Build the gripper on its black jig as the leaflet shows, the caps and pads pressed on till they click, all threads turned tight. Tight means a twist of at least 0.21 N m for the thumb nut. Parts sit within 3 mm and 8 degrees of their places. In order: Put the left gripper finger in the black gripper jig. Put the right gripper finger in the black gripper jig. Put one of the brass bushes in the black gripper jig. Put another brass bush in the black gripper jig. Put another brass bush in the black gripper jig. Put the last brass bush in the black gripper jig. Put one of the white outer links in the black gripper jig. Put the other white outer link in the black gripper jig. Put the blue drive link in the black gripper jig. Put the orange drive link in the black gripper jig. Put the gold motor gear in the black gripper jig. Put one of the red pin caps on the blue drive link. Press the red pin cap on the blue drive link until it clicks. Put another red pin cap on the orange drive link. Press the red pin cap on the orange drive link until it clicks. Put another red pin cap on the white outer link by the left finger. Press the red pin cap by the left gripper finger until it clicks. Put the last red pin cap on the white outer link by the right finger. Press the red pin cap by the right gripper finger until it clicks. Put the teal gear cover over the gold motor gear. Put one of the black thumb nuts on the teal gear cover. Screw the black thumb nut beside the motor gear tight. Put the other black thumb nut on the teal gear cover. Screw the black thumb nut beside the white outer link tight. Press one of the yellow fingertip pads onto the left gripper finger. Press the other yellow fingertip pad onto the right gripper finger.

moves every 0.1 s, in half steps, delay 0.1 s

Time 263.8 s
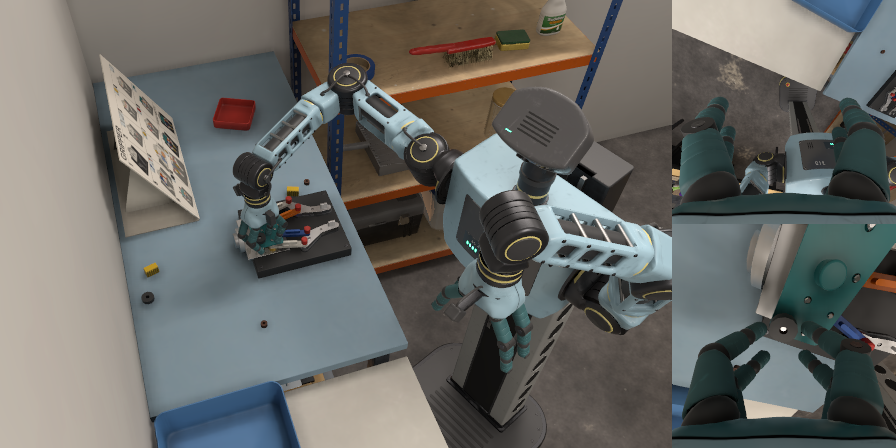C549 R465820511507600495558500582035t518475631i519526632m481525631r481476631e514750569 L557709383500600500435500576112t519566631i519434631m481434631r481566631e622692399

R510498522500342500500
R504498520500354500500t500505500i500494500m500495500
R503498517500378500500t500501500i500499500m500499500r500501500
R501498513501412502500t500509497i500486496m500487496r500513496
R502498508t500518493i500474488m500475489r500525489
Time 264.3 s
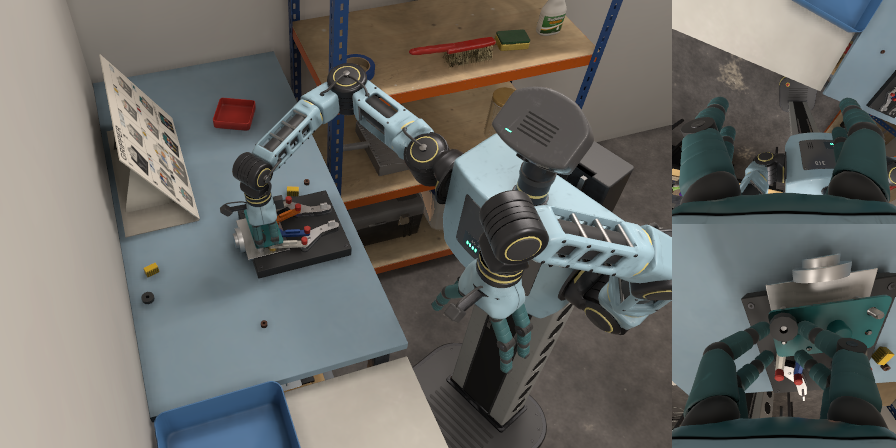C549 R466820515508600502469500595025t518479631i519521631m481518630r481482630e514750569 L557709383500600500435500576112t519566631i519434631m481434631r481566631e622692399

R502498503500478500500t500522490i500467483m500470484r500530484
R503498501500492500500t500520491i500471485m500482490r500518490
Rt500519493i500472487m500487494r500513494
Rt500518494i500474488m500489495r500511495
Rt500517494i500475489m500490495r500509495
R504498500500504500500t500515495i500478491m500492496r500507497
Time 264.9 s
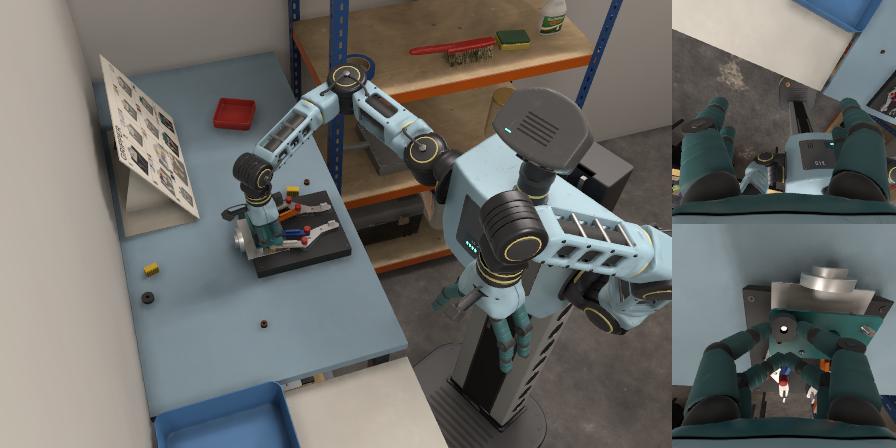C549 R466820516508600503459500591022t518481631i519519631m481506627r481494626e514750569 L557709383500600500435500576112t519566631i519434631m481434631r481566631e623692399

R505498497500526500500t500513496i500480493m500495498r500505498
R506498494500554500500t500512496i500482493m500496498r500503498
R505498488500592500500t500511497i500483494m500497499r500503499
R504498482500622500500i500484494m500498499r500501499
R500498479500644500500t500510497i500485495m500499500r500501500
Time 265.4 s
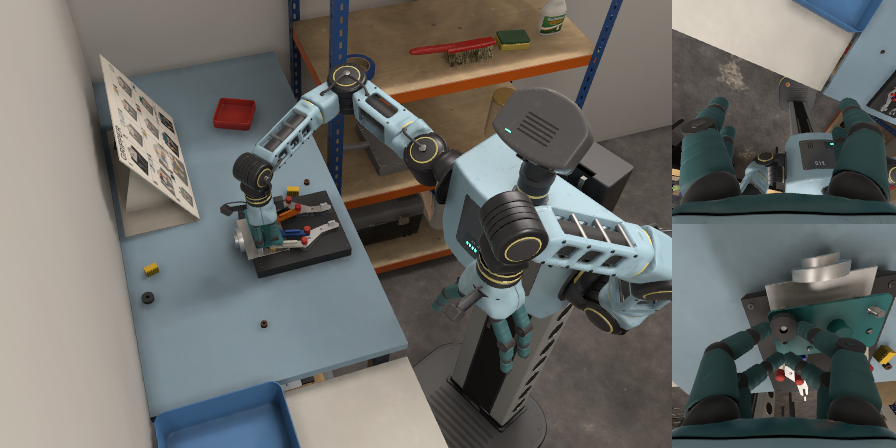C549 R466820514509600500500500600023t518480631i519519631m481506627r481493627e514750569 L557709383500600500435500576112t519566631i519434631m481434631r481566631e623692399

R496498480500654500500i500486495r500501500
R490498483500658500500t500509497i500487496m500501500r500500501
R487498484500658500500
R484498488500658500500i500488496m500501500r500499500
R482498492498658501500t501508498e499508503
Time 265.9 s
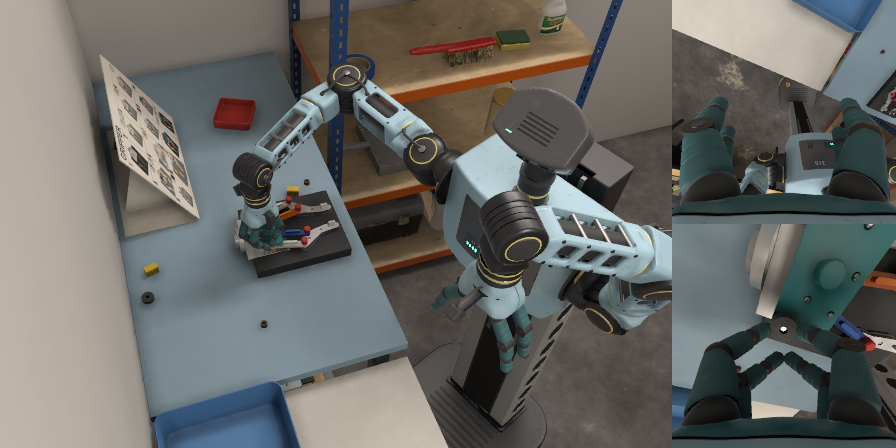C549 R464820510504600493588500548023t518480631i519520631m481508627r481492628e514750569 L557709383500600500435500576112t519566631i519434631m481434631r481566631e622692399

R480498497498660501500m500501500e503504501
R479498503498660501500e500504500
R480498509500660500500t500509498i500487496m500499500r500501500e497504499
R482498512500658500500
R485498515500658500500
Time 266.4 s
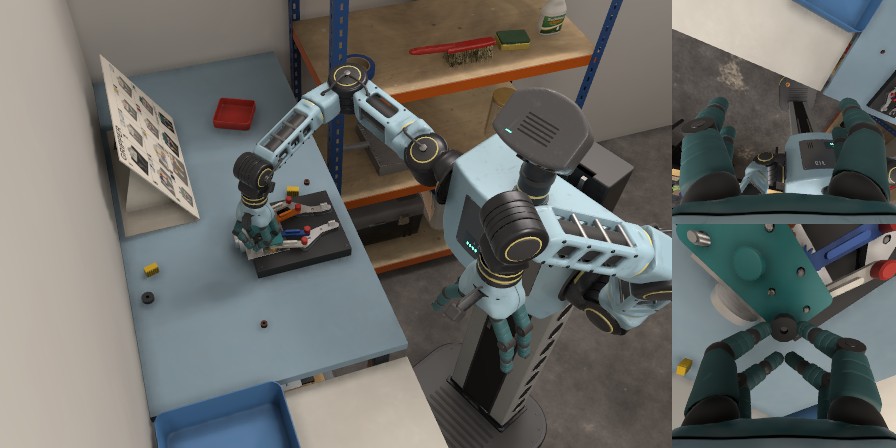C549 R459820510495600493583500444023t518481631i519520631m481508627r481492628e514751569 L557709383500600500435500576112t519566631i519434631m481434631r481566631e622692399

R490500519500658500500t500507497i500488496m500501500r500499500
R494500522500658500500t500505498i500490497m500504501r500496501
R497498523500654500500t500503499i500493498m500503501r500497501
R502498520501634502500t500501500i500497499m500500501r500500501
R504498516501604502500t500499500i500501500m500499499r500501499
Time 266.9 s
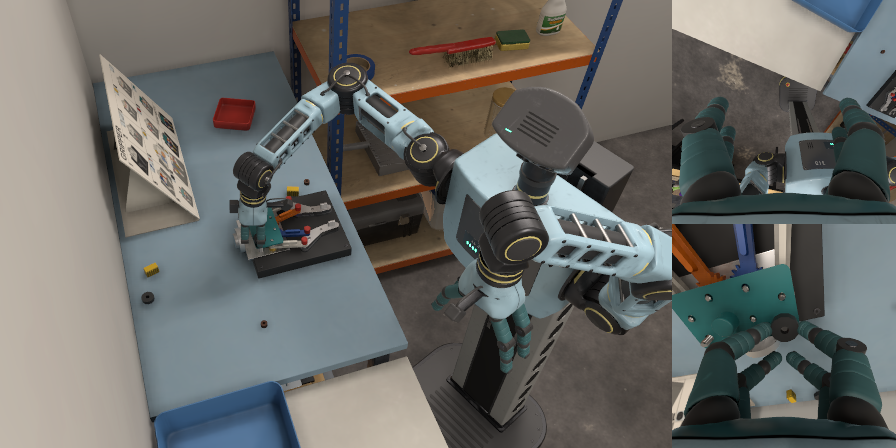C549 R457820515492600501492500400025t518480631i519521631m481510628r481490629e514750569 L557709383500600500435500576112t519566631i519434631m481434631r481566631e622692399

R504498507501544502500t500497500i500503500m500501499r500499499
R502498499500484500500t500495500i500505500m500504500r500496500
R500498488500424500500t500495500i500506500m500511502r500489502
R503498480500382500500i500502500m500512503r500488503
R506498478500356500500t501499500i500499499m500510502r500490502
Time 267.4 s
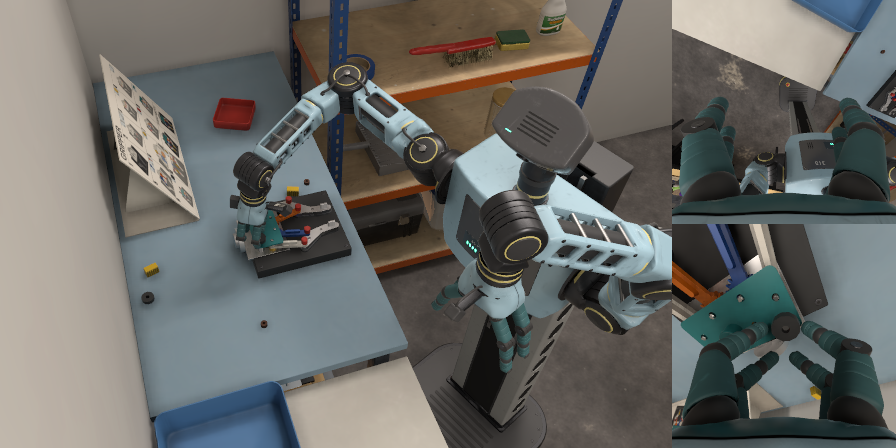C549 R457820514492600500502500400036t518475631i519527631m481518629r481482630e514750569 L557709383500600500435500576112t519566631i519434631m481434631r481566631e622692399

R511498478500346500500m500507501r500493501
R514498481500342500500i500499500m500504501r500496501
R518498483500342500500
R523498487500342500500
R525498491498342501500e497506499
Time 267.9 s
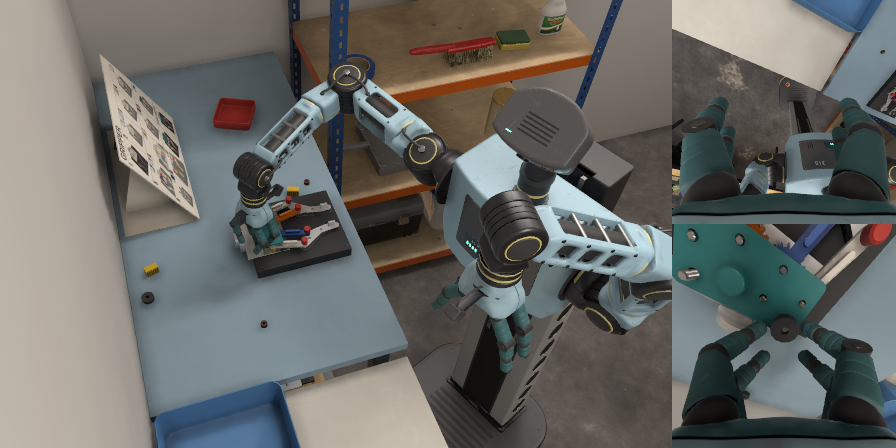C549 R460820510496600493589500454035t519475631i519526631m481525631r481475631e514750569 L557709383500600500435500576112t519566631i519434631m481434631r481566631e622692399

R525496495498342501500e501506502
R525496500498342501500e500506500
R524498507500342500500e497504499
R523498512500340500500e496506497
R519498514500340500500
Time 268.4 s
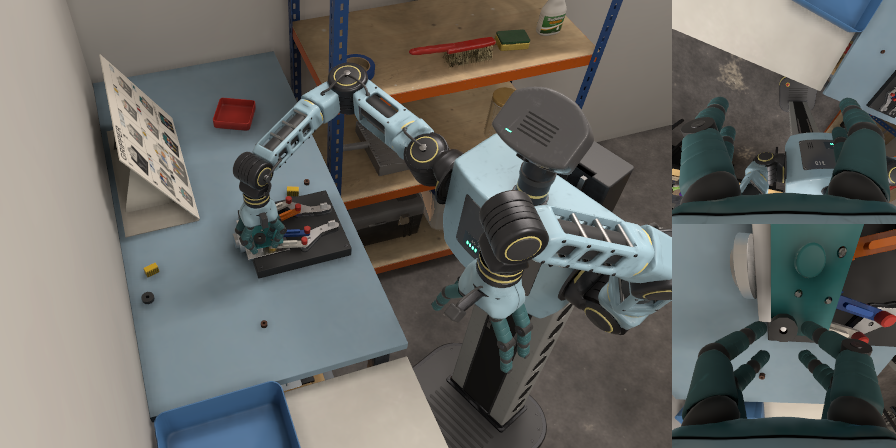C549 R464820511505600493581500558035t519475631i519526631m481525631r481475631e514750569 L557709383500600500435500576112t519566631i519434631m481434631r481566631e622692399

R517498518500342500500t500505500i500495500m500495500r500505500
R512498521500342500500
R508498523500346500500t500505500i500495500m500495500r500505500
R504498520500366500500t500501500i500498500m500499500r500502500
R502498515500398500500t500506498i500491497m500491497r500509497
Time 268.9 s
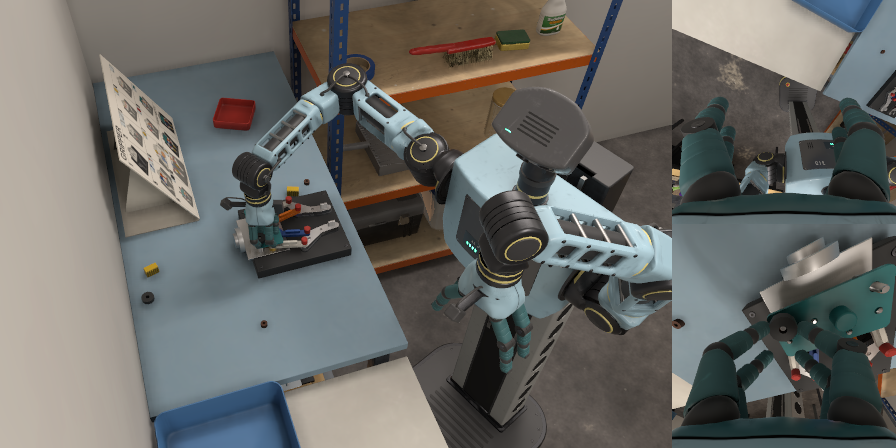C549 R466820515509600501489500599026t519479631i519521631m481520631r481480631e514751569 L557709383500600500435500576112t519566631i519434631m481434631r481566631e622692399

R504500507501456502500t500515494i500478491m500479491r500521491
R503500498500516500500t500522490i500468484m500470484r500530484
R505498488500576500500i500470485m500478488r500522488
R504498482500618500500t499521492i500471486m500486493r500515493
R500498479500644500500t499519493i500472487m500487494r500513494
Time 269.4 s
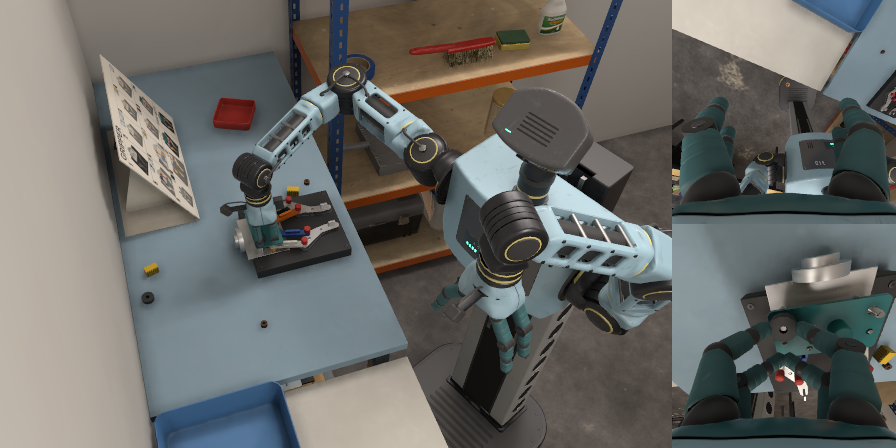C549 R466820514509600500499500600022t519481630i519519630m481506626r481495626e514750568 L557709383500600500435500576112t519566631i519434631m481434631r481566631e622692399

R496498480500654500500t500518493i500474488m500488494r500512494
R492498482500658500500t500517494i500475489m500490495r500510495
R487498484500660500500t500516495i500477491m500491496r500508496
R484498488500660500500t500515495i500478491m500493496r500507496
R482498492498658501500t501514495i500480492m500494497r500506497
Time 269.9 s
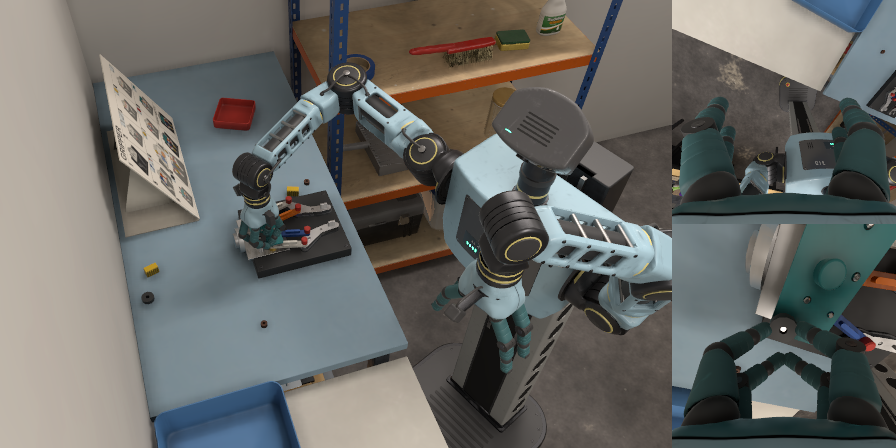C549 R464820510505600493588499548022t518481631i519519631m481506626r481494627e514750569 L557709383500600500435500576112t519566631i519434631m481434631r481566631e622692399

R480498497498658501500t501513496i500481493m500495498r500505498e499508503
R479498503498658501500t501512496i500482493m500496498r500504498e503504501
R479498507500660500500i500483494m500497499r500503499e501504502
R482498512500660500500t500511497i500484494m500498499r500502499e497504499
R484498516500658500500t500510497
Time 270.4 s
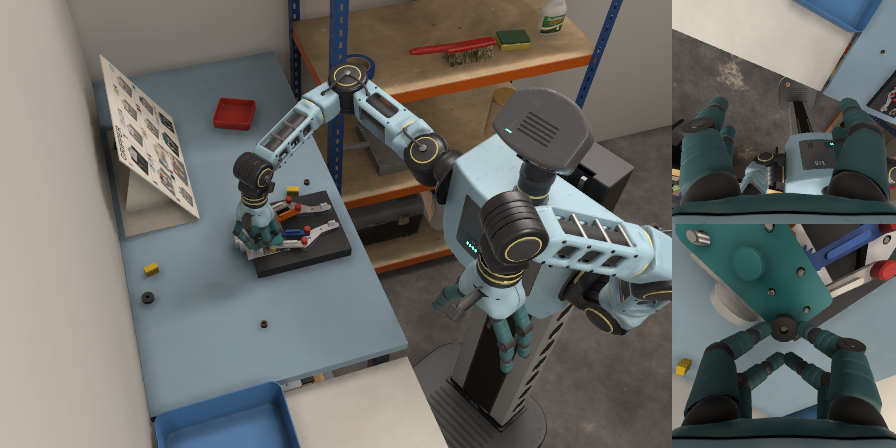C549 R459820510496600493583500444023t519481631i519520631m481507627r481494627e514750569 L557709383500600500435500576112t519566631i519434631m481434631r481566631e622692399

R488498520500658500500i500485495m500499500r500501500
R494498522501658502500t500508498i500486495r500500499
R497498523501654502500t500506498i500489497m500499500r500500499
R502498520501634502500t500502500i500496499m500500499r500501500
R504498516500608500500t500499500i500501500m500501500r500499500
